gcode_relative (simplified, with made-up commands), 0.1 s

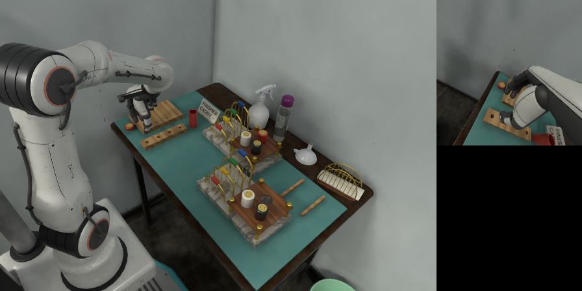R 422 338 109, 0 -1 -100, 11 99 -2, 50, tips 21 31 177, 34 102 178, 9 102 178, -14 57 93, -31 55 84. Base. Camera 44 -465 808, 51 52 -69, 75 -66 5

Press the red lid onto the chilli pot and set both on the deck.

G91 G1 X-1.9 Y20.8 Z-5.6 A0.0 B0.0 C3.1 S49.6
